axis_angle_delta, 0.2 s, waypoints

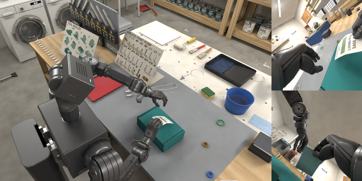R 472 -19 163, 93 31 -22, 18 16 97, 0, tips 12 37 104, 17 46 105, 3 45 105, -10 42 102, -23 43 92. L 573 61 160, 26 -22 -94, -72 60 -34, 20, tips 12 -23 105, 18 -55 105, 3 -55 105, -11 -57 102, -23 -58 92. Base. Camera -39 -542 1089, 42 59 -69, 81 -58 0

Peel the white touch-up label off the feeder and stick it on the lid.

right position: 0.1 -0.2 -0.4; rotation: 0.56 0.82 -0.14 3.6; gripper: 0.0; thumb: 0.0 1.1 -0.5; index: 0.0 -1.0 -0.4; middle: 0.1 -0.6 -0.3; ring: 0.0 0.0 0.0
left position: 0.0 -1.3 -0.6; rotation: 0.71 0.70 0.00 2.6; thumb: 0.0 0.0 0.0; index: 0.0 0.0 0.0; middle: 0.0 0.0 0.0; ring: 0.0 -0.1 0.0; little: 0.0 0.0 0.0
base: 0.0 0.0 0.0
